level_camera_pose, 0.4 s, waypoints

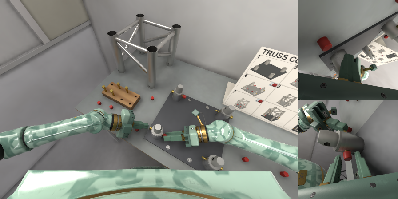R 80 504 135, -93 37 2, 32 76 56, 31. L -18 505 185, 86 49 9, 35 -72 61, 0. Base. Head 0 57. Camera 554, 0 84 54, 100 0 0
R520626284407537502532576556031 L496626296586549509535428561000 B500500500 E500500

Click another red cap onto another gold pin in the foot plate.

R522626283407537503532575557031 L494626297587548509534428561040
